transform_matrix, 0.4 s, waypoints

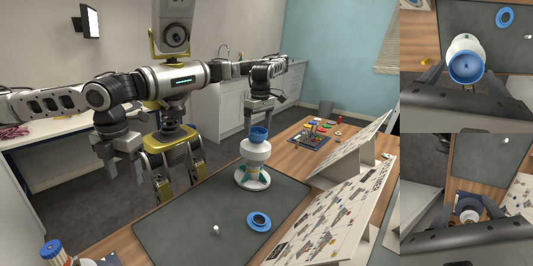R 311 -344 274, 0 0 -100, 89 45 0, 70. L 357 158 256, 4 -2 -100, -18 -98 1, 94. Base. Camera 728 -448 578, -69 58 -44, 66 75 -3
right matrix: -0.450 0.893 0.000 0.311 0.893 0.450 -0.004 -0.344 -0.004 -0.002 -1.000 0.274; gripper: 0.070
left matrix: 0.983 -0.178 0.044 0.357 -0.177 -0.984 -0.016 0.158 0.046 0.008 -0.999 0.256; gripper: 0.094
base: 0.000 0.000 0.000

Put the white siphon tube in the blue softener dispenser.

right matrix: -0.450 0.893 0.000 0.310 0.893 0.450 -0.004 -0.344 -0.004 -0.002 -1.000 0.274
left matrix: 0.983 -0.178 0.043 0.362 -0.178 -0.984 -0.018 0.141 0.046 0.010 -0.999 0.283
